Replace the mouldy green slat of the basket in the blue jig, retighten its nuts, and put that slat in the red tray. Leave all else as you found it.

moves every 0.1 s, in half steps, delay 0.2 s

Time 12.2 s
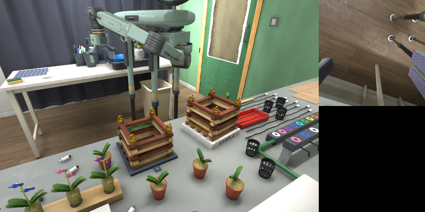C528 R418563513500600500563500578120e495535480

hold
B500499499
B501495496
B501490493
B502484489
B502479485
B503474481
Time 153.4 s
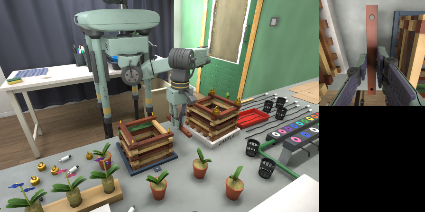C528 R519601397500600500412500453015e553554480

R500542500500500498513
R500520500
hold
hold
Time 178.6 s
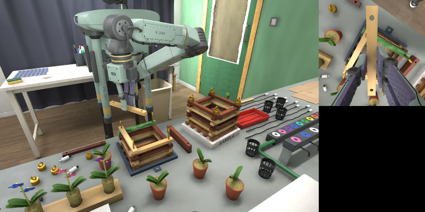C528 R469573388500600500548500588015e538531444

R383530493498424502500e437520405
R389548492498426502500e435520415
R407572493498432502500e444536424
R425592496500442502500e457538441
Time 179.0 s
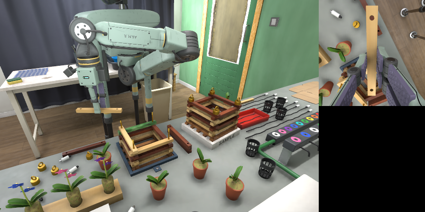C528 R445576386501600500498500600015e525532423

R454608497500458502500e475538460
R474614498498474502500
R490606499498488502500
R498590500
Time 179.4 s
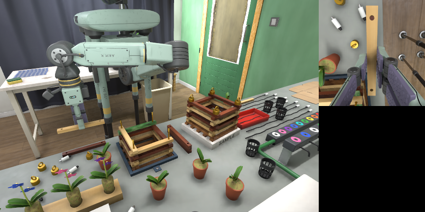C528 R430590385501600500461500592015e515538410

R502562500
R502540500500500500513
hold
R500506500
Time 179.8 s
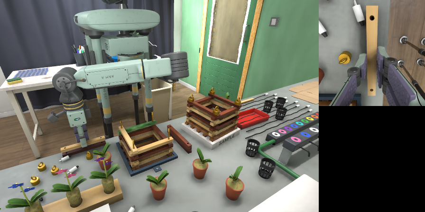C528 R428612385500600500454500589015e515546407

R500500500
hold
hold
R500470500
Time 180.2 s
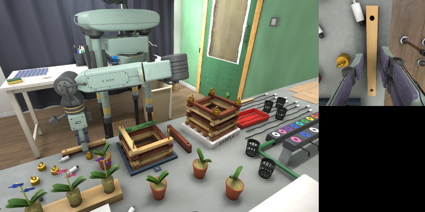C528 R428614385500600500454500589028e515546407

R504438500500502500500
R520406494500518500500
R539394491500540500500
R571396483500572500500
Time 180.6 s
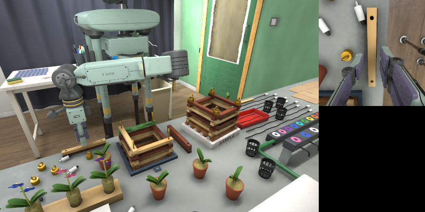C528 R428606385500600500455500589028e515544408

R595416479500598500500
R614434473500614498500
R620450473500618498500
R620464471500618498500
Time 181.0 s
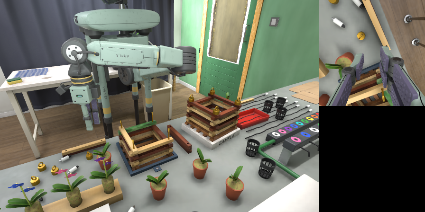C528 R443586382499600499509501600028e524543415

R614478473500612498500
R589502479500588498500e535532533
R561528485500560498500e529500540
R533558491500534498500e524472546
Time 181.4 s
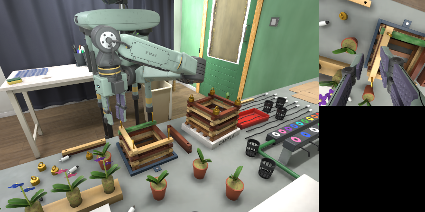C528 R467579376499600499577501564028e534554423

R512576497e517462543
R502572500500502498500e508466529
R500554500e505484516
R500530502
